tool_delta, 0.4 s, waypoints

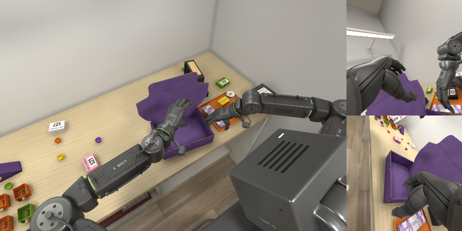R 185 733 504, 0 100 0, -98 0 22, 62, tips 13 2 104, 18 76 106, 3 76 105, -11 77 102, -23 78 91. L 46 570 455, 51 61 61, -17 77 -62, 62, tips 12 -2 105, 18 -77 105, 3 -76 105, -10 -77 103, -23 -78 91. Base. Camera 865, -1 79 62, 100 2 0

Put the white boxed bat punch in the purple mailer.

R500500500500500500501t500500500i500500500m500500500r500500500l500499500 L341615427474455457501t500500500i500500499m500500500r500500500l500500500
